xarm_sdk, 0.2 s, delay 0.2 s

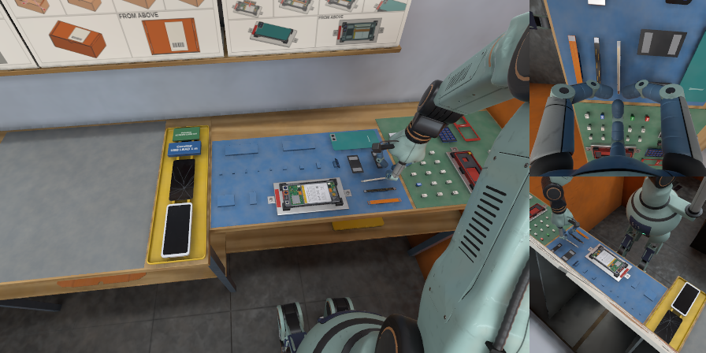R 405 -201 880, -1 4 -100, 89 -45 -3, 15, tips 0 -16 133, 13 8 133, -13 8 133. Base. Camera 42 203 1488, 53 -6 -85, -10 -99 0
arm.set_servo_cartesian([405.4, -201.0, 879.6, -178.3, -1.9, 63.2])
arm.set_gripper_position(90)
arm.move_thumb(0.0, -15.9, 132.5)
arm.move_index(13.4, 7.5, 132.8)
arm.move_middle(-13.1, 7.7, 132.8)
base.move(0.0, 0.0, 0.0)

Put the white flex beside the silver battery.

arm.set_servo_cartesian([409.3, -225.5, 870.7, -178.1, -2.4, 63.2])
arm.move_thumb(0.0, -16.1, 132.5)
arm.move_index(14.0, 7.7, 132.7)
arm.move_middle(-13.5, 7.8, 133.2)
